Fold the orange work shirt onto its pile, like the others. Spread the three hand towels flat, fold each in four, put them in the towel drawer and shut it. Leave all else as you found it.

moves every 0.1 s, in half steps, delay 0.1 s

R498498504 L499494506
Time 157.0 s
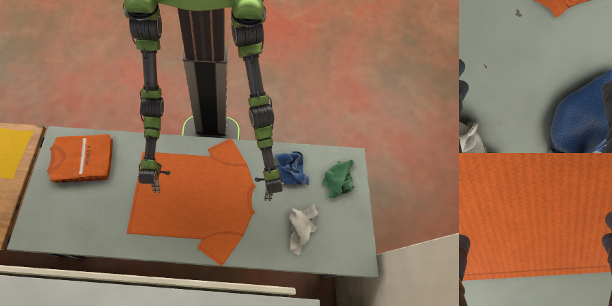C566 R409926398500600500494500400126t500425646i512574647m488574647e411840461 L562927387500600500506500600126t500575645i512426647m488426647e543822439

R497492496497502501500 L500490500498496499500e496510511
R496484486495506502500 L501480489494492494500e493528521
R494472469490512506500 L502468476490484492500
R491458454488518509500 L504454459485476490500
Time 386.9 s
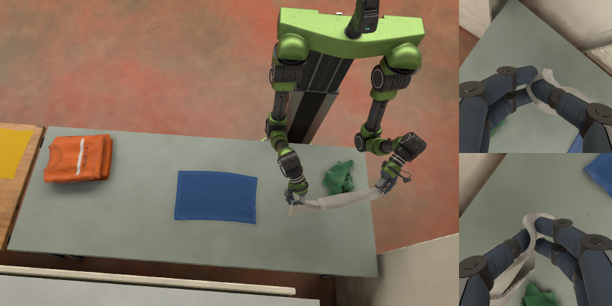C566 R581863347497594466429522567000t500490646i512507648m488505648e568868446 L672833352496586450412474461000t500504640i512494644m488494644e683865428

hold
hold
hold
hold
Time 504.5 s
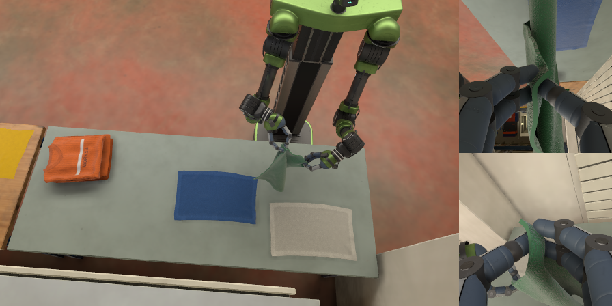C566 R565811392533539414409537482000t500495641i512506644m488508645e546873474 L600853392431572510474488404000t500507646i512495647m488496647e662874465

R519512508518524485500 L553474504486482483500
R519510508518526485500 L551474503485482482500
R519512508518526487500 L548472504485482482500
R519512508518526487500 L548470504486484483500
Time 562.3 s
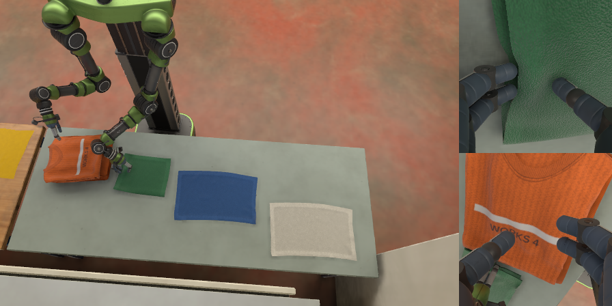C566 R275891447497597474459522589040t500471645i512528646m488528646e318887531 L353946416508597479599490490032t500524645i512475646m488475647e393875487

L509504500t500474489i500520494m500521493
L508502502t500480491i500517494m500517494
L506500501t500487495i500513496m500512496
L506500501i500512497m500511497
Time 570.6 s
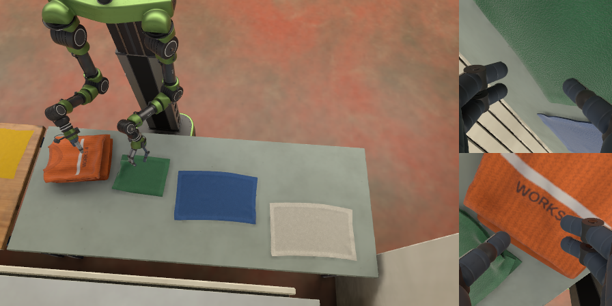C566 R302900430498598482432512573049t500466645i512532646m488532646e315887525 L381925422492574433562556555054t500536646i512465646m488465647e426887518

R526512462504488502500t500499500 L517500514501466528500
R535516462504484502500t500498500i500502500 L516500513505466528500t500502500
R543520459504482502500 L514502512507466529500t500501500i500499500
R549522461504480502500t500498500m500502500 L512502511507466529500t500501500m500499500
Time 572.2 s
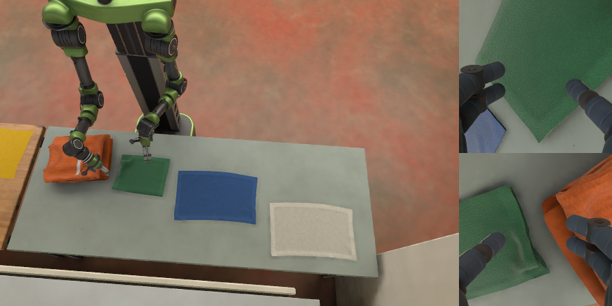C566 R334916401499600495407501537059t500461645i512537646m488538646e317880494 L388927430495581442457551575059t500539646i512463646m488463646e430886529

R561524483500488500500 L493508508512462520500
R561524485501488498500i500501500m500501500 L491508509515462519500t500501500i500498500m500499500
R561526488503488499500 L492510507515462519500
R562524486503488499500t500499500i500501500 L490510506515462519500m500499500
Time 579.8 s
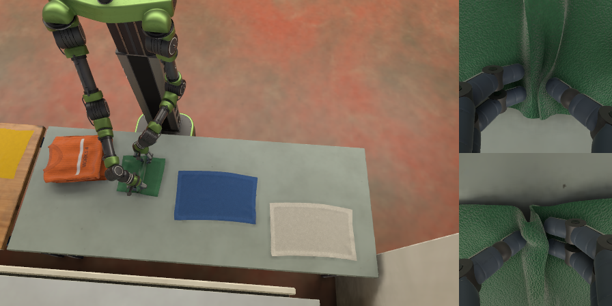C566 R377947389500600500401500510021t500480644i512518645m488518645e335863469 L381946433501597475401503510023t500521644i512479646m488484644e429887525

Rt500490502i500511502m500511502 Lt500509502m500486503
Rt500492502i500510502m500510502 Lt500508501m500486503
Rt500493501m500509501 L503508504t500507501m500486503
Rt500497501i500504501m500504501 Lt500503500m500493502
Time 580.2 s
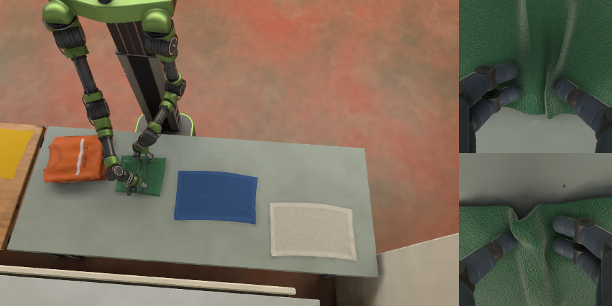C566 R377946389500600499401500510037t500472645i512526646m488526646e335863470 L381946432501597475401503510035t500527645i512474646m488476645e429887525

Rt500508498i500495499m500495499 L503508504t500493499i500505499m500502501
R497510505t500518495i500487497m500487498 Lt500484495i500512497m500510498
R497508505t500527490i500480494m500480494 Lt500475491i500518494m500517495
Rt500523490i500481494m500481494 Lt500477490i500518494m500519494
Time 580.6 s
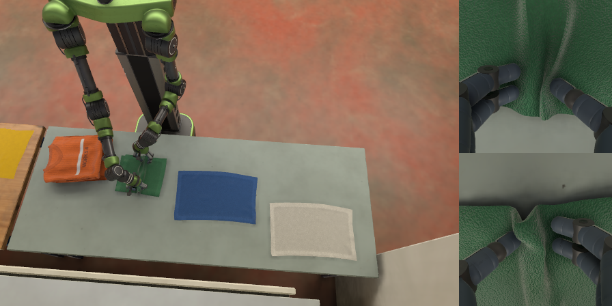C566 R377947390500600500401500510015t500485642i512518644m488518644e335863470 L381947433501597475401504510016t500515641i512483644m488482643e429887525

Rt500515494i500485496m500485496 Lt500484494i500513496m500515497
R498506504t500506499i500491498m500491499 Lt500491498i500508499m500509500
Rt500501502i500495500m500496501 L499504502t500496500i500504500m500505501
Rt500499502i500497500m500498500 L499506502t500498501i500502501m500503501
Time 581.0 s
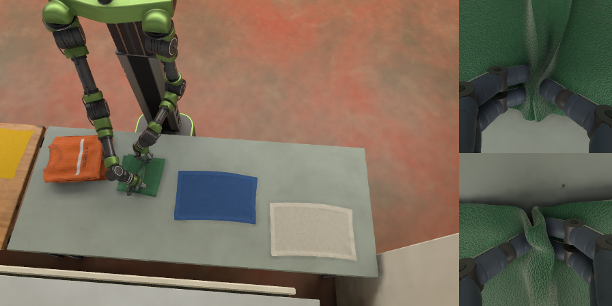C566 R377947390500600500401500510008t500489641i512514644m488514644e335863470 L381946433501597475401504510008t500512642i512486644m488487644e429887525

Rt500498502i500499500m500499500 L499508502t500500501i500501501m500501501
Rt500498502i500499501m500500501 Lt500500501i500500501
Rt500498502i500500501m500501501 Lt500501501m500500501
R497510505t500494503i500501502m500501502 Lt500499500m500501501
R497510505t500504499i500497499m500497499 Lt500492498i500506498m500506500
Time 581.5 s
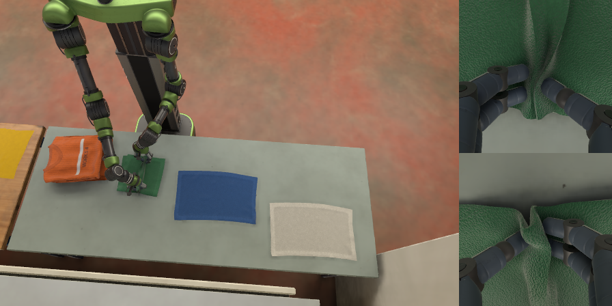C566 R377947390500600500401500510013t500485644i512515645m488514645e335863469 L381946433501597475401504510011t500514643i512485645m488486644e429887525

R497508505t500513495i500490497m500490497 Lt500486494i500511496m500511497
Rt500518492i500487495m500487495 Lt500486494
Rt500518492i500486495m500486495 L499506502t500484493i500513495m500514496
Rt500518491i500483494m500484494 Lt500482491i500515494m500516495
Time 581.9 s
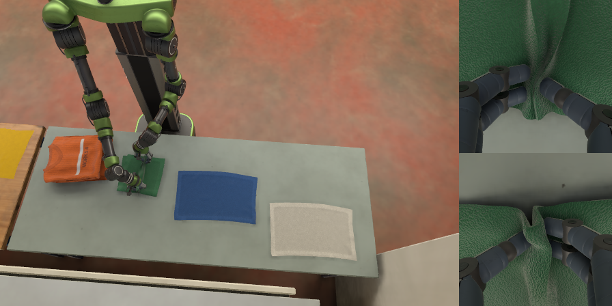C566 R377947390500600500401500510007t500489642i512514645m488513645e335863470 L381946433501597475401504510007t500511643i512487645m488487644e429887525

Rt500518491i500483493 Lt500481490i500516493
Rt500518491 L501508503m500517494
Ri500483493m500484494
hold
Lt500481490
Rm500484493
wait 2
R498498504 L499496502
R498484504 L501484503
R498466504t500518491 L501466503
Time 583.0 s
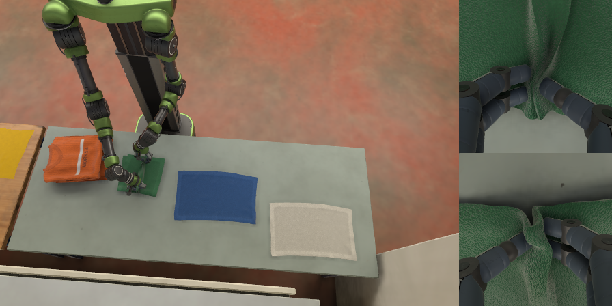C566 R376946390500600500401500510005t500490642i512512645m488512645e335864471 L381945433501597476401504510006t500511643i512488645m488488644e429887525

R499448502i500484493 L500448504
R501436503 L498436504
R500434504m500483493 L497434505
R499434502 L498436504
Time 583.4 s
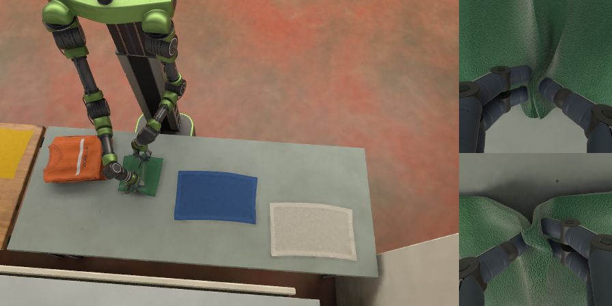C566 R376936390500600500401500510005t500490642i512511645m488512645e334867474 L381936433501597476401503510006t500511643i512488645m488488645e429887525

R499436502 L500436504
R500436500t500518491 L500436504
R500436500 L498436504
R500436500501500498500 L498436504
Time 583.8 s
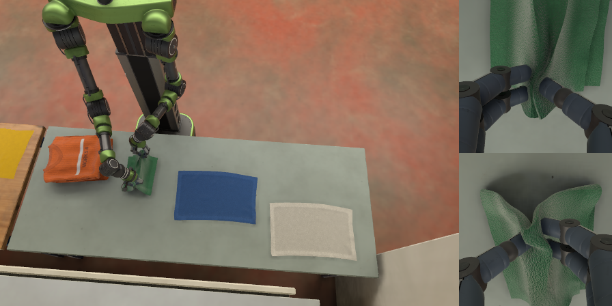C566 R377925390500600500401500510005t500490642i512511645m488512645e334867474 L381924433501597476401503510006t500511643i512488645m488488645e428887524

R499436502 L498438504
R497446501 L500448504
R497458501 L500460504
R497476501 L501476503
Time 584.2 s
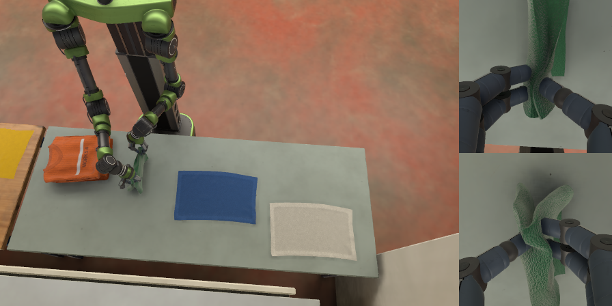C566 R376915390501600500401501510005t500490642i512511645m488512645e333867474 L381915433501597475401503510006t500511643i512488645m488488645e428887522

R500488500 L499488502
hold
hold
hold
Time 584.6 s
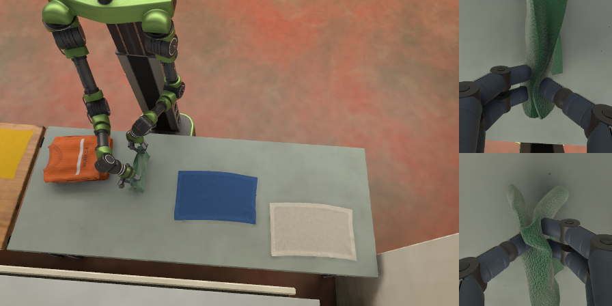C566 R377914390501600501401501510005t500490642i512511645m488512645e334867474 L381913433501597476401503510006t500511643i512488645m488488645e427887521

hold
hold
hold
hold
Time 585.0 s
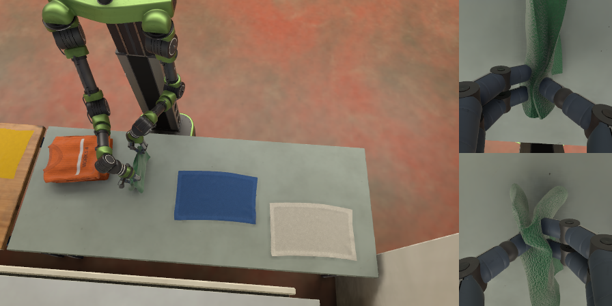C566 R377914390501600501401501510005t500490642i512511645m488512645e334867474 L381913433501597476401503510006t500511643i512488645m488488645e427887521

hold
hold
hold
hold
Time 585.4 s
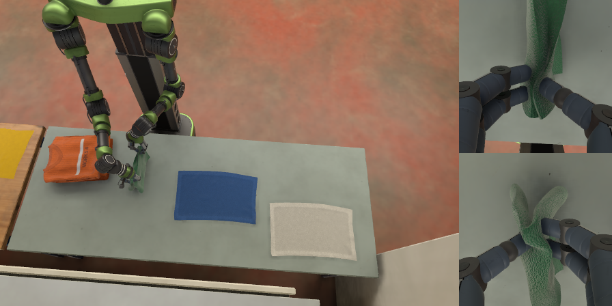C566 R377914390501600501401501510005t500490642i512511645m488512645e334867474 L381913433501597476401503510006t500511643i512488645m488488645e427887521

hold
hold
hold
hold
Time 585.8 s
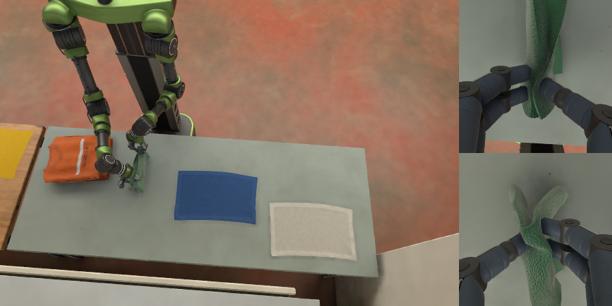C566 R377914390501600501401501510005t500490642i512511645m488512645e334867474 L381913433501597476401503510006t500511643i512488645m488488645e427887521

hold
hold
hold
hold
hold
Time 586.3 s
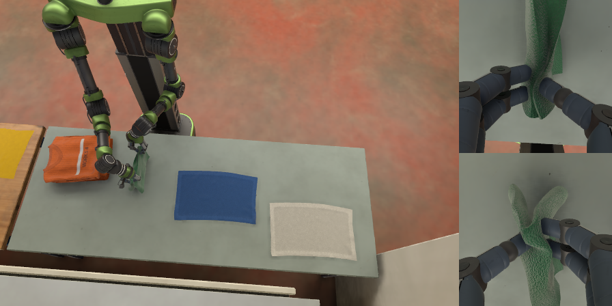C566 R377914390501600501401501510005t500490642i512511645m488512645e334867474 L381913433501597476401503510006t500511643i512488645m488488645e427887521

hold
hold
R499490502 L498490504
R499478502 L499480502
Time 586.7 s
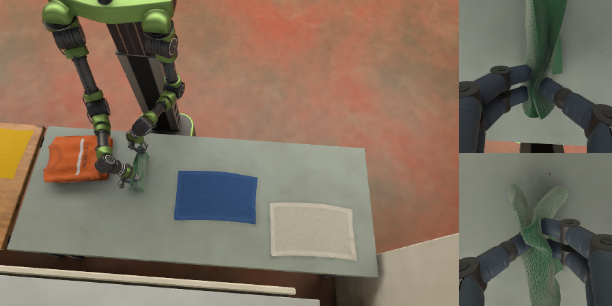C566 R377913390501600501401500510005t500490642i512511645m488512645e334867474 L381913433501597476401503510006t500511643i512488645m488488645e427887521

R499464502 L499466502
R499454502 L499456502
R498450504 L499450502
R498448504 L500448500
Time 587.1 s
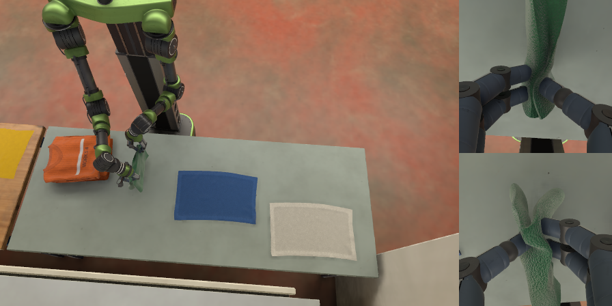C566 R376906390501600500401501510005t500490642i512511645m488512645e334866473 L381906433501597476401503510006t500511643i512488645m488488645e426887519

R498456504 L500456500
R499464502 L499466502
L499480502
R501490503
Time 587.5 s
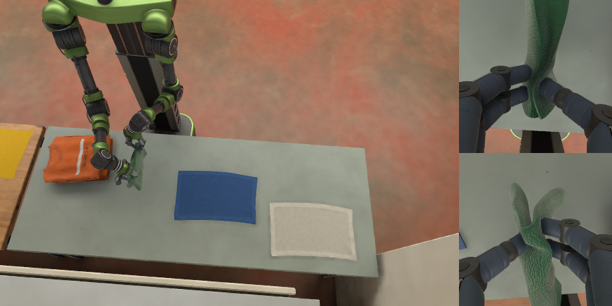C566 R376900390501600500401501510005t500490642i512511645m488512645e334865472 L381900433501597476401503510006t500511643i512488645m488488645e425887515

hold
Ri500484493
hold
hold
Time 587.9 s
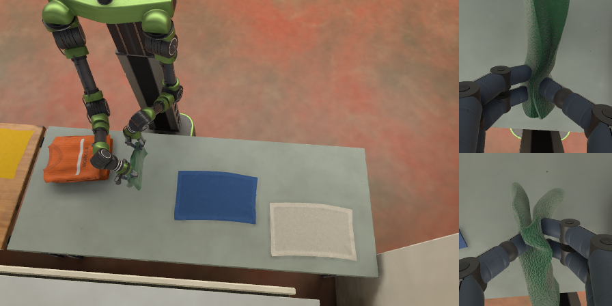C566 R377900390501600500401501510005t500490642i512511645m488512645e334865472 L381900433501597476401503510006t500511643i512488645m488488645e425887515

hold
hold
hold
hold
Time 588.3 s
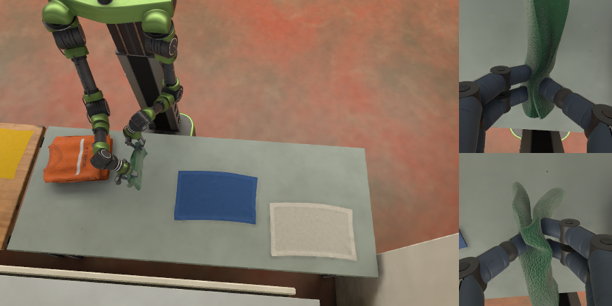C566 R377900390501600500401501510005t500490642i512511645m488512645e334865472 L381900433501597476401503510006t500511643i512488645m488488645e425887515

hold
hold
hold
hold
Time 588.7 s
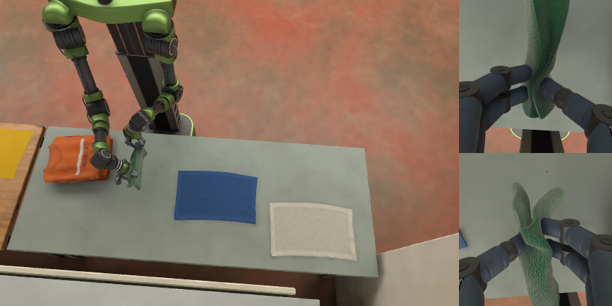C566 R377900390501600500401501510005t500490642i512511645m488512645e334865472 L381900433501597476401503510006t500511643i512488645m488488645e425887515

hold
hold
hold
hold
hold
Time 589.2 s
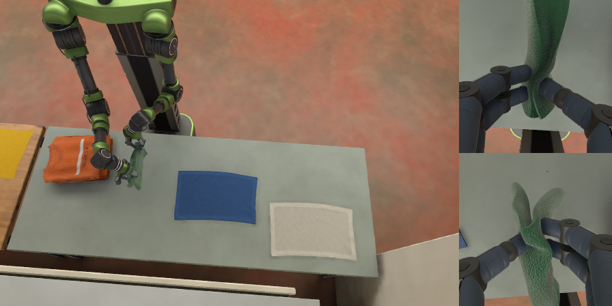C566 R377900390501600500401501510005t500490642i512511645m488512645e334865472 L381900433501597476401503510006t500511643i512488645m488488645e425887515

hold
hold
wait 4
R486498504 L486498504497500501500
R472496505 L474496506495500502500
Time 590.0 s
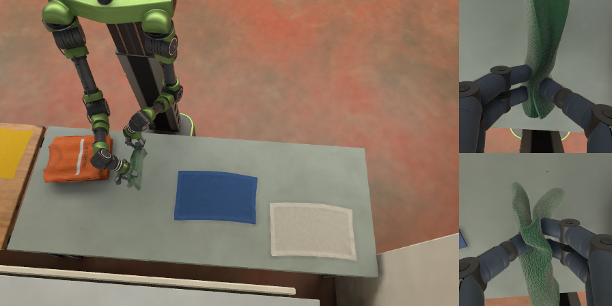C566 R376900390501600500401500510005t500490642i512511645m488512645e334865472 L381900433501597475401503510006t500511643i512488645m488488645e425887515

R453496506 L455496507491500504500
R441494509 L441496509488500505500
R433496509 L432496511485500506500
R432496508 L432496511485500506500
